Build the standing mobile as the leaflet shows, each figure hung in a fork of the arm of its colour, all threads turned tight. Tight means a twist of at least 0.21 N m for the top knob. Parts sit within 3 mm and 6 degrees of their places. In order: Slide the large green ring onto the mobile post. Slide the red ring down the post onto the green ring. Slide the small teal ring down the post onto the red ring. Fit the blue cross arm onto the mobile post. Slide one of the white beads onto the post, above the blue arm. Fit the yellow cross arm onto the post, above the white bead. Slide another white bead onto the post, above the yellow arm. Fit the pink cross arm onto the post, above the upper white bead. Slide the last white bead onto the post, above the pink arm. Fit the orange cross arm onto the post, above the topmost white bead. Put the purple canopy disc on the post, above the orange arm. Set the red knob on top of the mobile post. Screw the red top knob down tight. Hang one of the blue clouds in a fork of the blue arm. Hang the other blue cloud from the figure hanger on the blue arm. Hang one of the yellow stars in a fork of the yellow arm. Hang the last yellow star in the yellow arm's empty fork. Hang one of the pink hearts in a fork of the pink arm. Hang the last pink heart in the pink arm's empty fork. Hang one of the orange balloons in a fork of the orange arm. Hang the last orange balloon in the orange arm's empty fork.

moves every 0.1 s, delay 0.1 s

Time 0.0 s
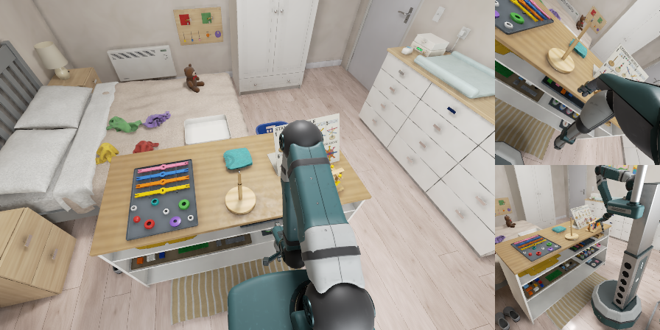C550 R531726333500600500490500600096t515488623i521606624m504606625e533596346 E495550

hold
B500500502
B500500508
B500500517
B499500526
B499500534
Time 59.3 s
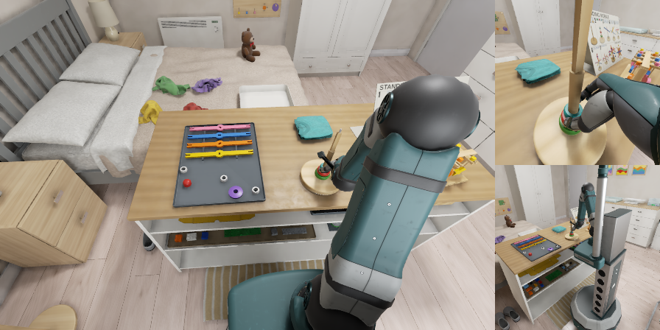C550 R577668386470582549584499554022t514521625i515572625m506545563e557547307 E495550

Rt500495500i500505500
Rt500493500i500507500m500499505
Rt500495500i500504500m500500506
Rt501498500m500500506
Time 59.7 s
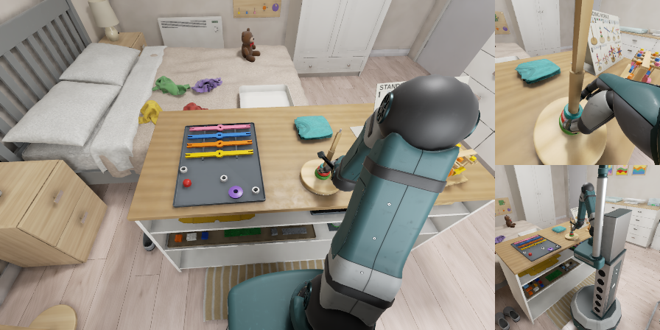C550 R577668386470582549584499554030t514516625i515578625m506544566e557548307 E495550

Rm500500506
Rm500499505
hold
Rm500500502
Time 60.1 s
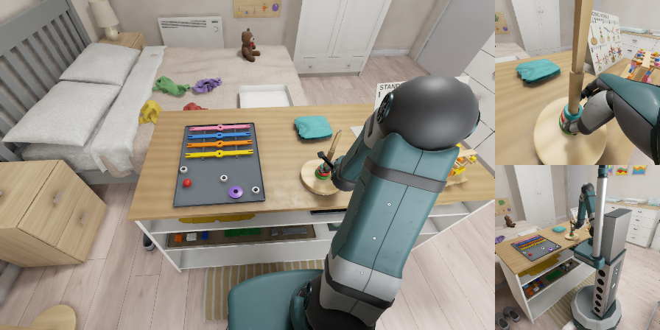C550 R577668386470582549584499554031t515515625i515578625m506543573e557548307 E495550

hold
R501499498
R505493492500502500500
R509484485500503500500
R511469484499502498500
R510457487497499496500t500499500i500502500
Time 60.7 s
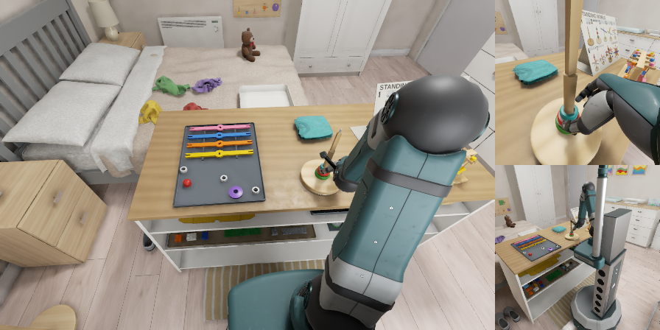C550 R579665383471582550585499552031t515515625i515578625m506544574e557545303 E495550

R509448493496496494500
R507445498495494493500
R505443502494493493500t500499500
R503443503494492493500
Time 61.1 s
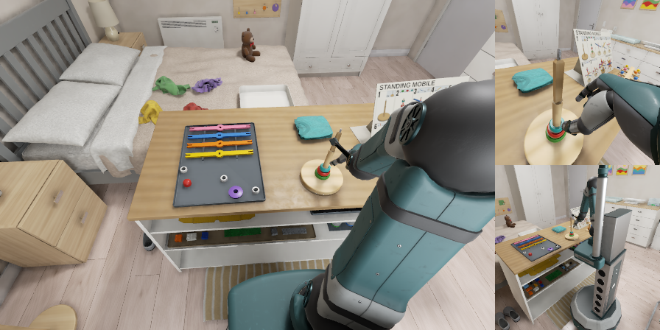C550 R583646379476586544583495556033t515514625i515580625m506544574e550537285 E495550

R499444506494490492500
R493450509494488491500
R484463514494485491500
R476476518495484492500
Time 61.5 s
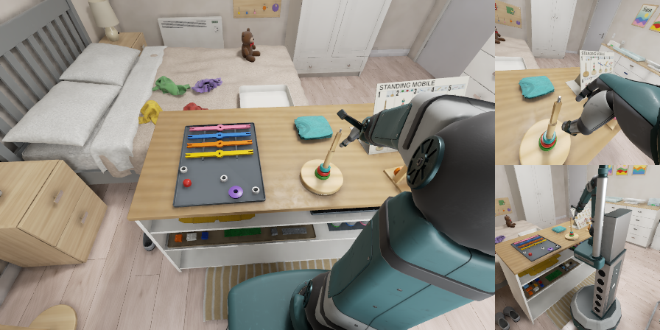C550 R583624381480592534574491567033t515514625i515580625m506544574e544535271 E495550

R470488522496483493500
R465496524496483493500
R461504526496483494500
R457509527497482494500
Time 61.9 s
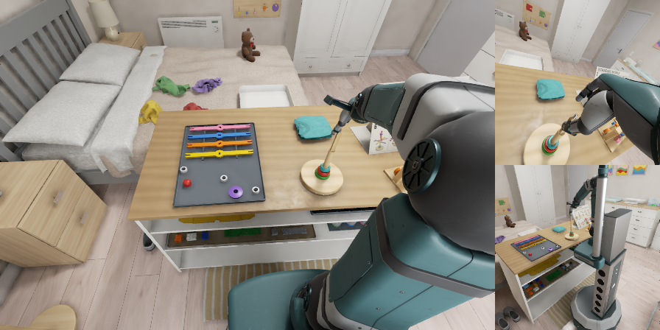C550 R572617389485596523555489583033t515513625i515580625m506544574e544535273 E495550

R455514528498482494500
R453517528498482494500
R452521528498483495500
R451523528499484495500
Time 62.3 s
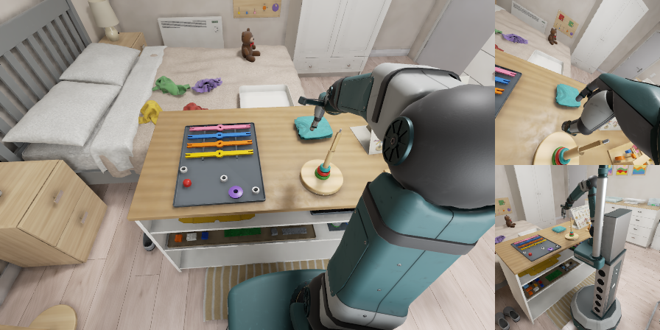C550 R556622399489598515531489594033t515513625i515580625m506544574e544537284 E495550

R452525527499485495500
R453526527499485495500
R453527527500486496500
R453527527500486496500
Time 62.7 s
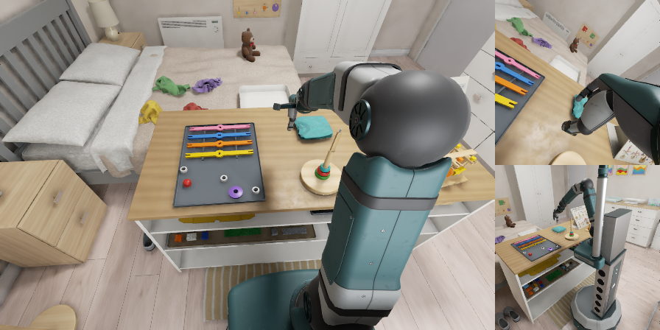C550 R537632410494599511509490599033t515513625i515580625m506544574e542541298 E495550

R453526526500486496500
R453527526500487495500
R454527525500487496500
R454527525500487495500
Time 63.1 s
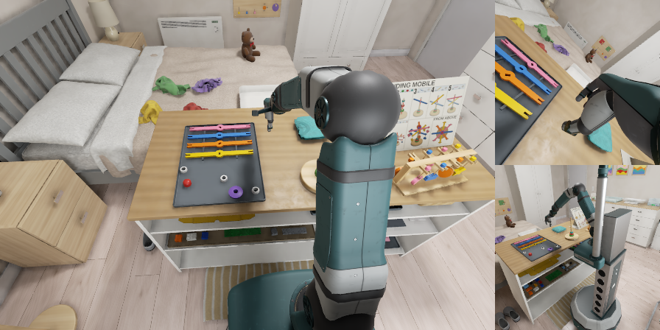C550 R519643421499600509489491599033t515513625i515580625m506544574e536549312 E495550

R454526525501487495500
R453527525501488495500
R453527524501488496500
R453527524501488495500
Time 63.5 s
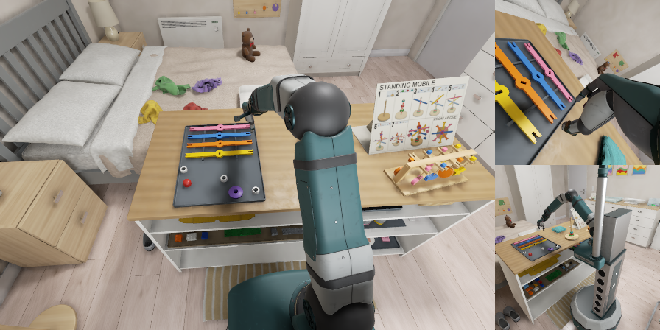C550 R501653431504600509470493595033t515513625i515580625m506544574e528560324 E495550

R454527524501487495500
R454527523501487495500
R454527521501487495500
R457525519501488495500
